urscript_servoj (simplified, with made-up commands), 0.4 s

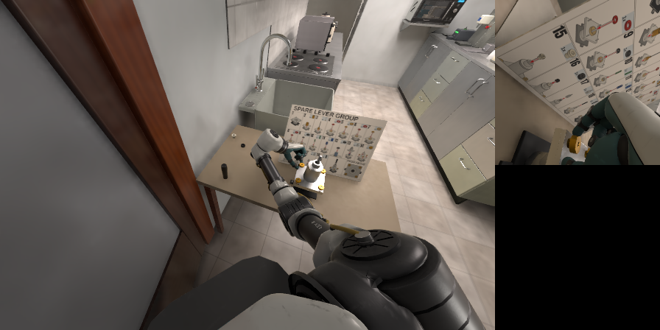R joints 31 18 66 -39 -102 38, 425 -516 94, -61 -26 -75, 37 -93 3, 14, tips 15 28 124, 16 71 126, 6 44 74, -10 41 66, -21 39 60. Torso joints 333. Base. Head -29 46. Camera 89 -43 672, 58 -33 -75, -48 -88 2
servoj([0.5432, 0.3204, 1.1456, -0.6779, -1.7835, 0.6684])
rq_move(217)
set_thumb([0.015, 0.028, 0.124])
set_index([0.016, 0.071, 0.126])
set_middle([0.006, 0.044, 0.074])
set_ring([-0.010, 0.041, 0.066])
set_little([-0.021, 0.039, 0.060])
set_torso([0.333])
set_base([0.000, 0.000, 0.0000])
set_head([-0.4989, 0.7995])

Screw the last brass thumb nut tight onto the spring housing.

servoj([0.4700, 0.3420, 1.2424, -0.6567, -1.7242, 0.5833])
rq_move(216)
set_thumb([0.015, 0.024, 0.124])
set_index([0.014, 0.065, 0.124])
set_base([0.000, 0.000, -0.0006])
